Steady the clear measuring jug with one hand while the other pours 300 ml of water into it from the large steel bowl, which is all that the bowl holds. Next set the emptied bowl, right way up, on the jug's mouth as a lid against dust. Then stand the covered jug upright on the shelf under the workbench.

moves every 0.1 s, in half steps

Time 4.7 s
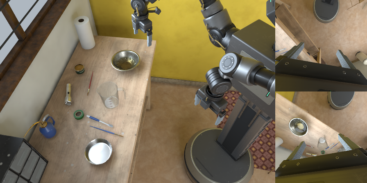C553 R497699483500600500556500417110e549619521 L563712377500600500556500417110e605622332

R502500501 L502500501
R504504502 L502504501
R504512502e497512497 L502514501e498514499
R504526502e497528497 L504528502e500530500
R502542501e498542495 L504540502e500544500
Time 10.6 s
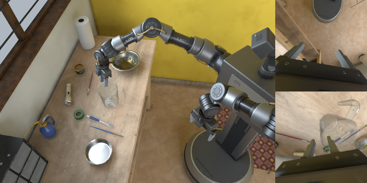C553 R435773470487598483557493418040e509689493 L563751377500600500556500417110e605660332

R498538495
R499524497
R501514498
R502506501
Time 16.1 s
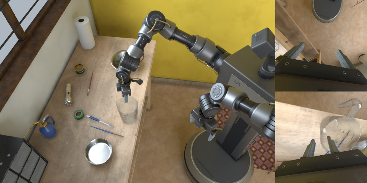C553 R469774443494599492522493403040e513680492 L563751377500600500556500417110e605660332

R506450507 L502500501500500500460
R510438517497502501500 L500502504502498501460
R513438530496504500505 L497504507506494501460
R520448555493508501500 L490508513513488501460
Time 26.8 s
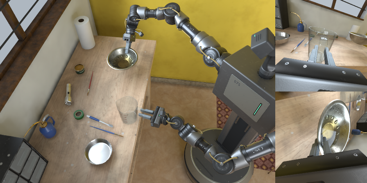C553 R468774536479576438474434429013e543709550 L489781423407506536536500593022e591777345

R477444409490486502500
R478446407492484503500
R476450406493484501500
R476452406495484502500
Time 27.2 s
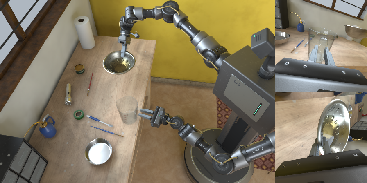C553 R462764518485573434481432429013e540703546 L489781423407506536536500593022e591777345

R476456406497484503500
R475458404497484503500
R475464404497484503500
R475468404497484501500
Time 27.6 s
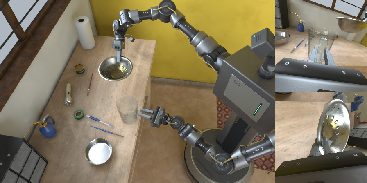C553 R457758499492573433489432427013e533697539 L489781423407506536536500593022e591777345

R473474403497484501500
R474476401496484500500
R474484401497484501500
R474486401497484503500
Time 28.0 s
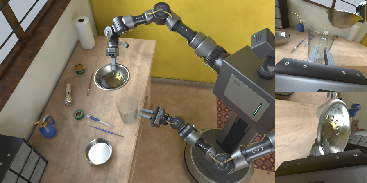C553 R452755480500574432497432426013e525693528 L489781423407506536536500593022e591777345

R475488408497484503500
R477490418497486503500
R482492433497488501500
R487494446497492501500
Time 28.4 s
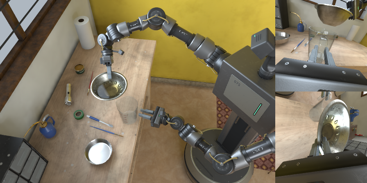C553 R447754464506573432504432427013e517692517 L489781423407506536536500593022e591777345

R490494463497494501500
R495494476
R499494488
hold
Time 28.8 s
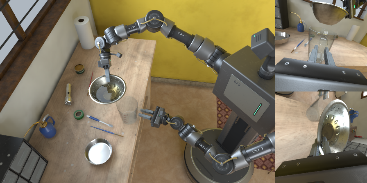C553 R446754460507574433505432427013e514693512 L489781423407506536536500593022e591777345

hold
hold
hold
hold
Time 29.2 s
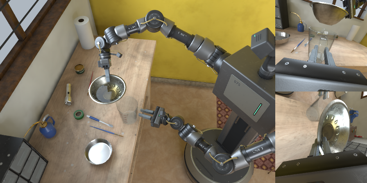C553 R446754460507574433505432427013e514693512 L489781423407506536536500593022e591777345

R506494501496500498500
hold
hold
hold
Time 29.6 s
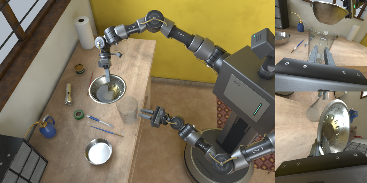C553 R446754460507573432505432427013e514693512 L489781423407506536536500593022e591777345

R507494499498500504500
R512494497
R521494492501498507500
R529496489502498510500
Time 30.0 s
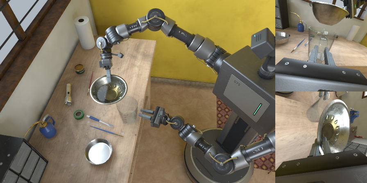C553 R448754459505575434507434426013e516692513 L489781423407506536536500593022e591777345

R535496485504498515500
R539494487503500517500
R536492488503498517500
R531490490505498518500e523480521
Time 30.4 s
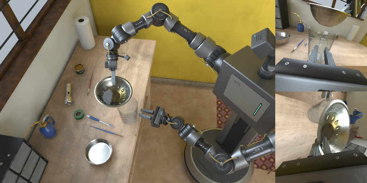C553 R454754456497578438515439422013e521689520 L489781423407506536536500593022e591777345

R524488491507498518500e520476513
R517486492506500520500e519480513
R512484497506500520500e514490513
R509484500506500520500e514492513
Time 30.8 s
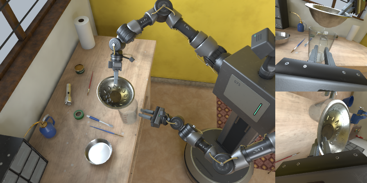C553 R456752455486581443523447418013e525684523 L489781423407506536536500593022e591777345

R506482501506500520500e513490510
R504484500506500520500e512490507
R504484500506498522500e510492507
R504486500507498523500e510494507
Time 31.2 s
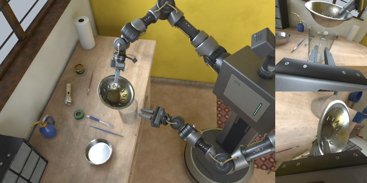C553 R456750455475582449530456415013e528682525 L489781423407506536536500593022e591777346

R504486502508500521500e508494506
R504488502506500520500e507494503
R504488500506500522500e508494506
R507488499507500523500e508496506
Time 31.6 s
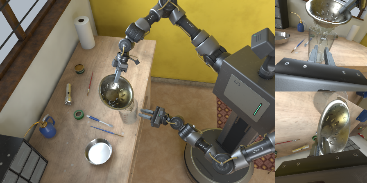C553 R456748455462580454535467412013e531680527 L489781423407506536536500593022e591777346

R509486500509500524500e507494503
R512484499509498524500e508492501
R512484497509498524500e508492501
R515484496509498524500e507492499
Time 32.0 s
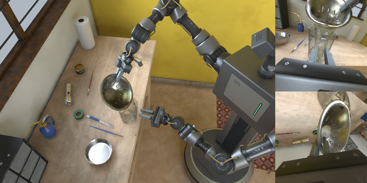C553 R457746454449577461540480410013e533678528 L489781423407506536536500593022e591777346

R518484495509500524500e506490496
R518484493508500526500e507488494
R521484492510500526500e505484489
R523484493511498525500e503484484
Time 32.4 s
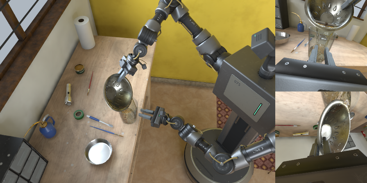C553 R460744453437570467542495409013e535675527 L489781423407506536536500593022e591777346

R524482491511498525500e503482484
R524482491509500524500e503478479
R524482491509500524500e501476474
R523484493508500521500e500476471
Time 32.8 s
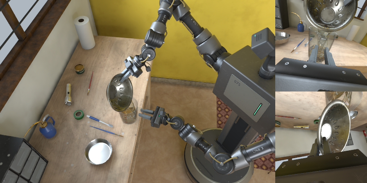C553 R464740451426561471542508409012e536670524 L489781423407506536536500593022e591777346

R518488493508498517500e498482475
R515492496506500511500e494488478
R510494498e496494485
Re493498490
